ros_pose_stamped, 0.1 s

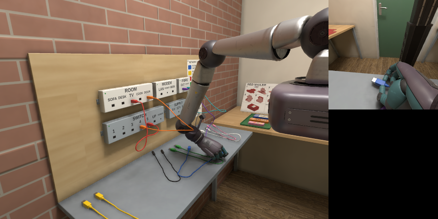R 405 -255 829, -12 -57 -81, -98 20 0, 2, tips 19 35 107, 18 60 108, 7 44 63, -10 42 57, -22 41 51. Base. Camera 80 568 1278, 61 -76 -24, -79 -62 -4
pose: {position: {x: 0.4054, y: -0.2551, z: 0.8288}, orientation: {x: 0.602, y: -0.737, z: 0.194, w: 0.238}}
gripper: {position: 0.0024}
thumb: {thumb_x: 0.0185, thumb_y: 0.0347, thumb_z: 0.1066}
index: {index_x: 0.0182, index_y: 0.0600, index_z: 0.1082}
middle: {middle_x: 0.0066, middle_y: 0.0442, middle_z: 0.0628}
ring: {ring_x: -0.0103, ring_y: 0.0415, ring_z: 0.0567}
little: {little_x: -0.0217, little_y: 0.0408, little_z: 0.0515}
base: {forward: 0.0000, left: 0.0000, turn_left: 0.000}

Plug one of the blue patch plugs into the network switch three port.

pose: {position: {x: 0.4011, y: -0.2524, z: 0.8759}, orientation: {x: 0.635, y: -0.708, z: 0.205, w: 0.231}}
gripper: {position: 0.0000}
thumb: {thumb_x: 0.0215, thumb_y: 0.0597, thumb_z: 0.0884}
index: {index_x: 0.0241, index_y: 0.0349, index_z: 0.0889}
middle: {middle_x: 0.0066, middle_y: 0.0446, middle_z: 0.0628}
ring: {ring_x: -0.0102, ring_y: 0.0433, ring_z: 0.0558}
little: {little_x: -0.0216, little_y: 0.0417, little_z: 0.0506}
base: {forward: 0.0001, left: 0.0000, turn_left: 0.000}
